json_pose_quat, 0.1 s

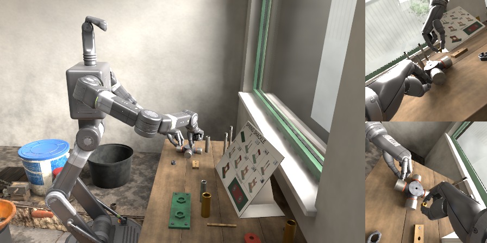R 515 -64 82, 0 0 -100, 49 87 0, 1, tips 15 36 124, 16 60 125, 6 45 63, -10 43 56, -22 42 51. L 456 58 24, 43 -36 -83, -80 27 -53, 0, tips 14 -40 123, 23 -49 125, 6 -49 125, -10 -41 60, -21 -40 54. Base. Camera 296 -1534 739, 10 94 -33, 99 -10 3
{"right": {"position": [0.515, -0.064, 0.082], "rotation": [0.002, -0.253, -0.967, -0.001], "gripper": 0.001, "thumb": [0.015, 0.036, 0.124], "index": [0.016, 0.060, 0.125], "middle": [0.006, 0.045, 0.063], "ring": [-0.010, 0.043, 0.056], "little": [-0.022, 0.042, 0.051]}, "left": {"position": [0.456, 0.058, 0.024], "rotation": [0.079, -0.534, 0.793, -0.282], "gripper": 0.000, "thumb": [0.014, -0.040, 0.123], "index": [0.023, -0.049, 0.125], "middle": [0.006, -0.049, 0.125], "ring": [-0.010, -0.041, 0.060], "little": [-0.021, -0.040, 0.054]}, "base": [0.000, 0.000, 0.000]}

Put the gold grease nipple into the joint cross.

{"right": {"position": [0.514, -0.050, 0.083], "rotation": [0.002, -0.163, -0.987, -0.001], "gripper": 0.000, "thumb": [0.017, 0.054, 0.117], "index": [0.019, 0.040, 0.117], "middle": [0.006, 0.045, 0.062], "ring": [-0.010, 0.044, 0.055]}, "left": {"rotation": [0.078, -0.534, 0.793, -0.281], "thumb": [0.014, -0.043, 0.122], "index": [0.024, -0.048, 0.124], "middle": [0.005, -0.049, 0.125]}}
